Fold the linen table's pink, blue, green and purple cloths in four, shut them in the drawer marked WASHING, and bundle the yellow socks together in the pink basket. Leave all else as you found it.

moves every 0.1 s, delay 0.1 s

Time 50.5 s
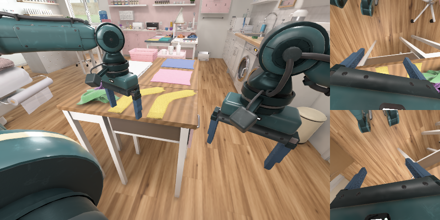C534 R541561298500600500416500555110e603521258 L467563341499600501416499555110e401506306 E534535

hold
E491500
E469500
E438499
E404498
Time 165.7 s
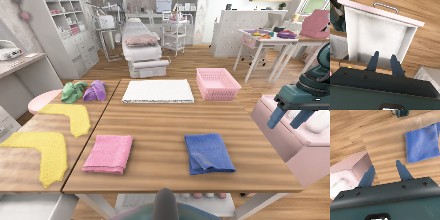C539 R590572321500600500400500500060e631542263 L364593252499600499400499499034e390509188 E500540

L504499521
L506499532
L509499538
L512500541
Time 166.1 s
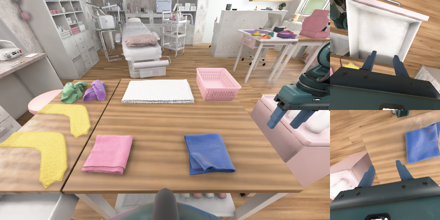C539 R590572321500600500400500500060e631542263 L365592262499600499400499499052e383510197 E500540

L515500541501500499500
L517500540e481516529
L519500539e481521531
L521500538
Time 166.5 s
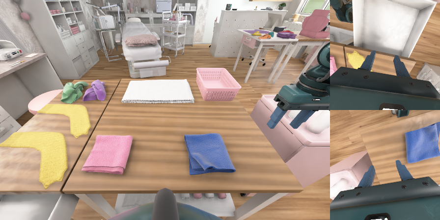C539 R590572321500600500400500500060e631542263 L372592280500600500400500499052e374517210 E500540

L523500537501500499500
L527501534
L530502532
L532503529500500500500
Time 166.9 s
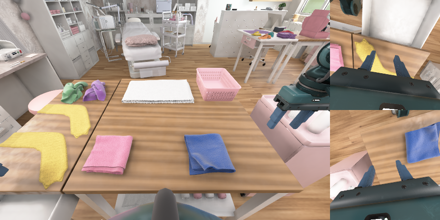C539 R590573321500600500400500500060e631542263 L382593295501600500400501499052e368527224 E500540

L533503527
L535504525
L536504524
L537505522
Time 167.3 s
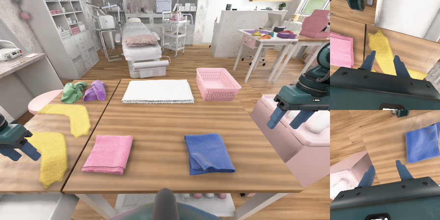C539 R590573321500600500400500500060e631542263 L397594307500600500400500499052e367539240 E500540

L538506520
L539507518
L539507517
L540508515
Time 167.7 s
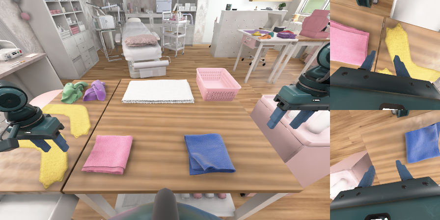C539 R590573321500600500400500500060e631542263 L413597316500600501400500499052e371551256 E500540

L540511513
L540513511
L538514510
L530512507499500499500
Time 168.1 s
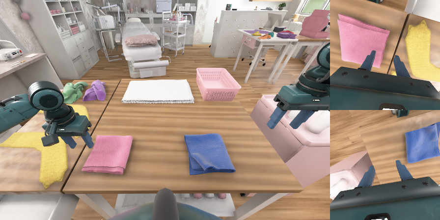C539 R590573321500600500400500500060e631542263 L430601322500600501400500499052e379561270 E500540

L521509504
L511505502500500500500
hold
hold
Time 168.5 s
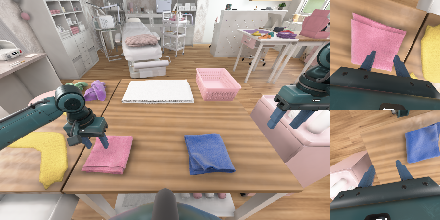C539 R590573321500600500400500500060e631542263 L438605323500600500400500499052e382563274 E500540

hold
hold
L500503500
L501505500
L502508501
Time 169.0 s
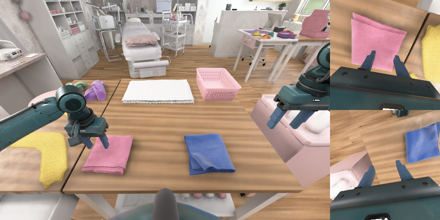C539 R590573321500600500400500500060e631542263 L438605323500600500400500499052e382564274 E500540

L502510502
L502511502
L502511501
L502511501
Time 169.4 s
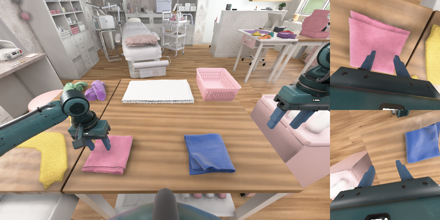C539 R590573321500600500400500500060e631542263 L439609324500600500400500499052e383566274 E500540

L502510501
L501508501
L501505501
L501503501
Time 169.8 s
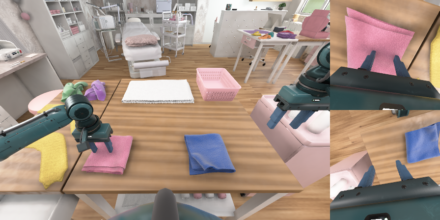C539 R590573321500600500400500500060e631542263 L439613324500600500400500499052e384567274 E500540

Le499497501
hold
hold
hold
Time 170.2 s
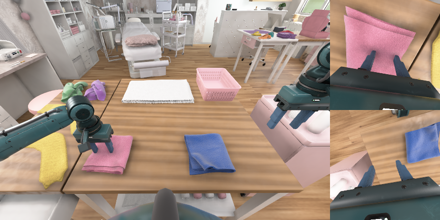C539 R590572321500600500400500500060e631542263 L439614325500600500400500499052e384566274 E500540

hold
L500502500
L500503500
L500503500
L500503500
L500503500
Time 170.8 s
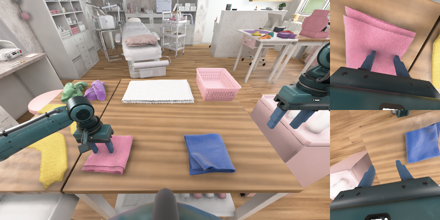C539 R590572321500600500400500500060e631542263 L439614325500600500400500499052e384566274 E500540

L500503500
L500503500
L500503500
L500503500
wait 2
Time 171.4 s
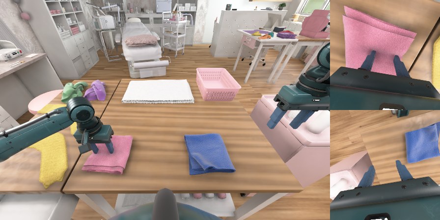C539 R589573321500600500400500500060e631542263 L439615325500600500400500499052e384566274 E500540

L500503500500500500490
L500503500500500500490
L500503500500500500490
L500504500500500500490
L500504500500500500490
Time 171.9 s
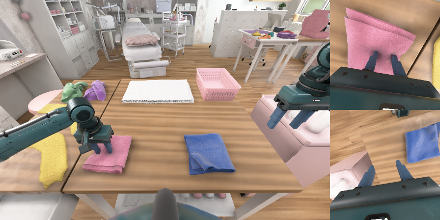C539 R589573321500600500400500500060e631542263 L439615325500600501400500499035e384567274 E500540

L500503499499500500490
L499504499499500500490
L499504500500500500490
L499504500500500500490
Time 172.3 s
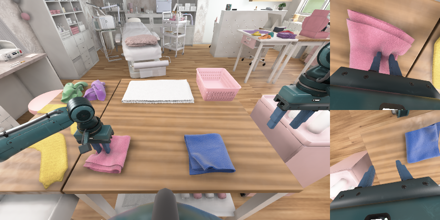C539 R589573321500600500400500500060e631542263 L439615325500600500400500499020e383567274 E500540

L500504500500500500490
L500504500499500500491
L500504499499500500492
L500504499500500500492
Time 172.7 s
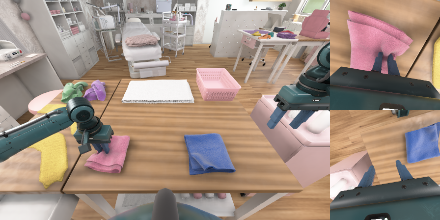C539 R589573321500600500400500500060e631542263 L439615325501600500400501500015e384567274 E500540

L500504500500499500492
hold
hold
hold
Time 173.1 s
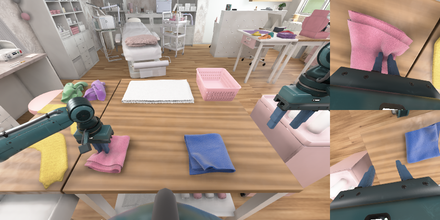C539 R589573321500600500400500500060e631542263 L439615325501600501400501499015e384567274 E500540

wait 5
L501498499
L503492499499500501500
L504486500
L505480500
L503476499
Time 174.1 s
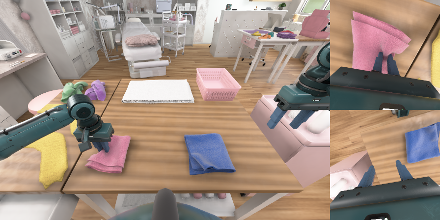C539 R590572321500600500400500500060e631542263 L441611325500600500400500499015e385565276 E500540

L501476499
L500477499
L500477498e498487505
L500476497e497482505
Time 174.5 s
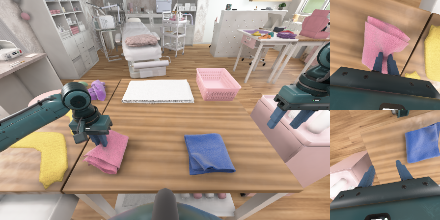C539 R590572321500600500400500500060e631542263 L441600324500600500400500499015e384561278 E500540

L499477496e496481503
L499482496e497483502
L499488497e498489501
Le498494500
